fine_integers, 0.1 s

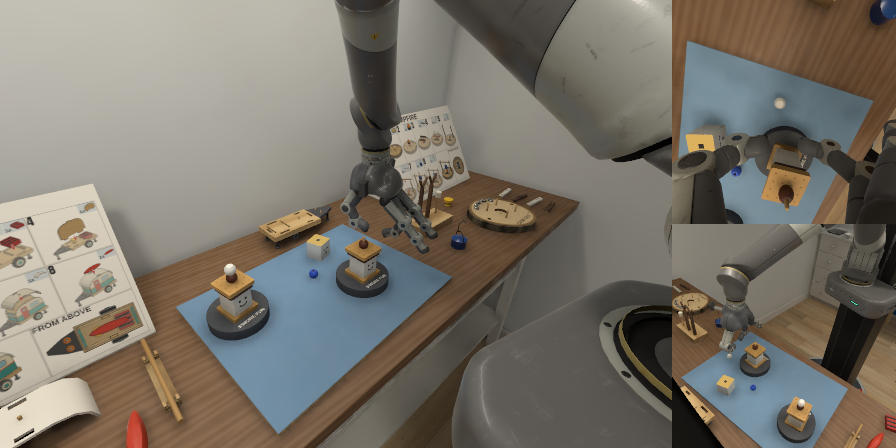R 603 -61 899, 0 -6 -100, -85 -53 3, 33, tips 0 -29 158, 30 124 157, 0 27 160, -30 124 157. Base. Camera 48 324 1297, 78 -39 -49, -45 -89 0
60294,-6053,89875,26982,-15026,447,3339,0,-2944,15788,3035,12428,15718,0,2725,16050,-3034,12428,15695,0,0,0

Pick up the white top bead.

62094,-8456,86860,27392,-15255,58,3349,0,-2958,15776,3034,12442,15705,0,2739,16041,-3034,12435,15688,-28,0,3
